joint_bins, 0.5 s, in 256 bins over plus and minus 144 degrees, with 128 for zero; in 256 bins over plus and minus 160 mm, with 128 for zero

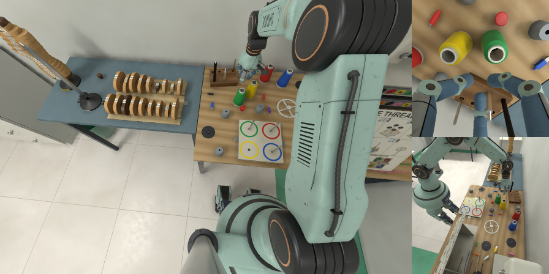R joints -9 40 78 -3 50 -89, 584 93 152, 6 0 -100, -17 99 -1, 23, tips 0 -20 147, 17 10 146, -17 10 147. Torso joints 267. Base. Camera 29 216 740, 36 4 -93, 11 -99 0

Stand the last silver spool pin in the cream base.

126 140 105 128 140 120 42 128 128 128 128 128 128 128 128 128 128 128 128 128
